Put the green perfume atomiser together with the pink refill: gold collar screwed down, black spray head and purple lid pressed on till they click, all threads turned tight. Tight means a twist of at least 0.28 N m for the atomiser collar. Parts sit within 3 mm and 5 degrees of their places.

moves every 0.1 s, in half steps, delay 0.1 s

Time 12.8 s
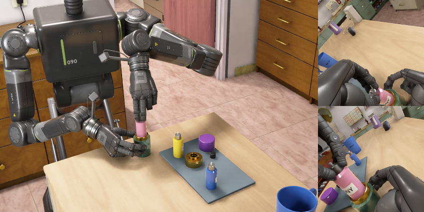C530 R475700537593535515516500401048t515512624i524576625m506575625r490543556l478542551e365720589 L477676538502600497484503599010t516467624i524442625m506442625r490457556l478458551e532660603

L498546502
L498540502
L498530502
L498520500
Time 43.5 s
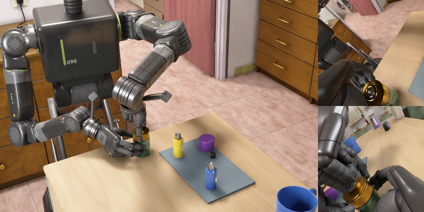C530 R475700537593534515516500401048t515512624i524575625m506575624r490543556l478542551e365720589 L476690538500600500520500402055t515490624i524420625m506420625r490458556l478459551e507631582

L498496500500378498500t500503500r500502506l501502505e570498544
L498494500500378500500t499500500r500501504l501501504
L500494500500380500500e580486565
L500496500498378500500r500499504l501501503
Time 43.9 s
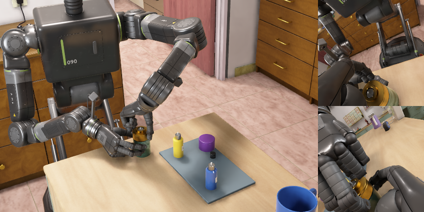C530 R475700537593535515516500401048t515512624i524575625m506575624r490543556l478542551e365720589 L475689538501600500580500440062t515493624i524416625m506415625r490460561l478460555e517631589

L500496502498380500500t500499500r500500504e574474580
L498498502498380500500r500499503l501501503
L498496500500382500500r500500502e541444573
L498496500498388500500
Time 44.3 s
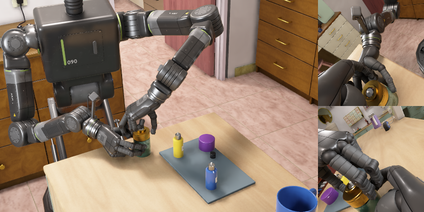C530 R475700537593535515516500401048t515512624i524575625m506575624r490543556l478542551e365720589 L476690538501600500598499519062t515492624i524415625m506415625r490459565l479462558e532626604

L498496500498408500500l500499501e493418537
L496498502498428500500
L498498500500438500500
L498496500500442500500
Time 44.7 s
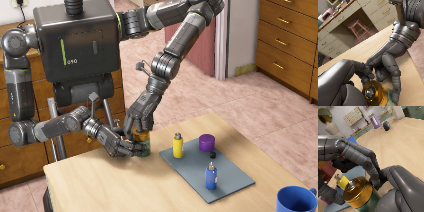C530 R475700537593535515516500401048t515512624i524575625m506575624r490543556l478542551e365720589 L476690538500600500570500572062t515492624i524415625m506415625r490460566l479461560e532611613

L498496502500448500500e431416492
L498496502500454498500e453448494
L498498502500460500500e478478496
L500498500500462500500e488492495
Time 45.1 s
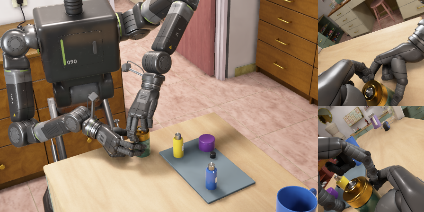C530 R475700537593534515516500401048t515512624i524575625m506575624r490543556l478542551e365720589 L476689538500600501541499591062t515492624i524415625m506415625r490460566l479461560e521595612

L498498500500462500500e500504496
L498498500500462500500e512518495
L500496500500452500500e521530492
Rt502514499m500495500 L500498500500426500500e524552476
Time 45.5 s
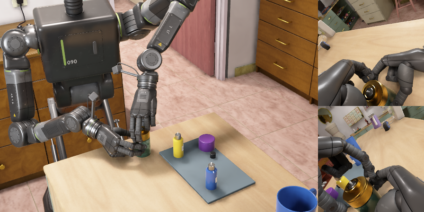C530 R475700537593535515516500401048t515512624i524575625m506575624r490543556l478542551e365720589 L476689537500600501516499599062t515492624i524415625m506415625r490460566l479461560e521595611

L500498500498400500500e514564457
L500498500498384500500e476546436
L500498502500380498500
L498496502502380498500
